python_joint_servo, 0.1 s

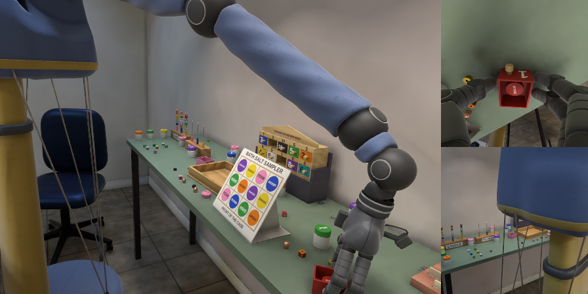R joints 41 74 -123 26 -27 62 -129, 220 -1139 21, -9 21 -97, -90 -43 -1, 63, tips 0 -43 170, 15 42 171, -15 42 171. Torso joints 917. Base. Camera -338 -1343 442, 68 68 -26, 72 -70 4
arm.servo_j([0.723, 1.298, -2.146, 0.453, -0.471, 1.082, -2.251])
arm.gripper.move(0.063)
arm.move_thumb(0.000, -0.043, 0.170)
arm.move_index(0.015, 0.042, 0.171)
arm.move_middle(-0.015, 0.042, 0.171)
torso.move(0.917)
base.move(0.000, 0.000, 0.000)

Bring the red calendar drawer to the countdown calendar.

arm.servo_j([0.721, 1.299, -2.144, 0.456, -0.471, 1.079, -2.250])
arm.gripper.move(0.056)
arm.move_thumb(0.000, -0.039, 0.165)
arm.move_index(0.015, 0.037, 0.164)
arm.move_middle(-0.015, 0.037, 0.164)
